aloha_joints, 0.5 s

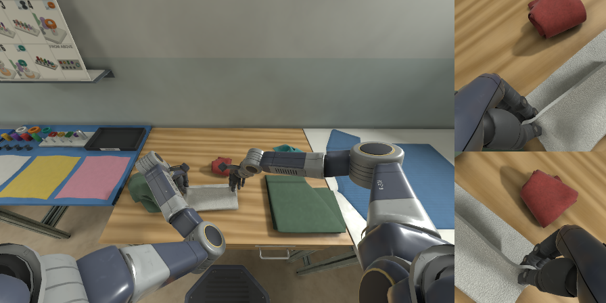R joints 24 75 -113 82 68 -47 60, 466 -27 189, -38 12 -92, 91 23 -35, 0, tips 18 44 125, 23 57 127, 8 51 127, -13 47 122, -28 49 110. L joints -45 39 80 89 -20 -91 -40, 457 189 191, -38 -16 -91, -92 16 35, 0, tips 15 -41 125, 22 -51 126, 3 -49 126, -13 -47 122, -28 -49 109. Torso joints 648. Base. Head 0 49. Camera 112 0 846, 66 0 -75, 0 -100 0
[-0.784, 0.687, 1.404, 1.560, -0.343, -1.589, -0.693, 0.00, 0.015, -0.041, 0.125, 0.022, -0.051, 0.126, 0.003, -0.049, 0.126, -0.013, -0.047, 0.122, -0.028, -0.049, 0.109, 0.424, 1.304, -1.976, 1.433, 1.183, -0.828, 1.053, 0.00, 0.018, 0.044, 0.125, 0.023, 0.057, 0.127, 0.008, 0.051, 0.127, -0.013, 0.047, 0.122, -0.028, 0.049, 0.110, 0.648, 0.000, 0.000, 0.000, 0.002, 0.852]

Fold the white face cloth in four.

[-0.595, 0.771, 1.298, 1.266, -0.488, -1.535, -0.597, 0.00, 0.020, -0.078, 0.105, 0.019, -0.029, 0.115, 0.005, -0.038, 0.120, -0.013, -0.047, 0.122, -0.028, -0.050, 0.109, 0.312, 1.228, -1.900, 1.120, 1.436, -0.894, 0.781, 0.00, 0.020, 0.083, 0.105, 0.019, 0.033, 0.116, 0.005, 0.038, 0.120, -0.013, 0.047, 0.122, -0.028, 0.050, 0.110, 0.648, 0.000, 0.000, 0.000, 0.001, 0.852]
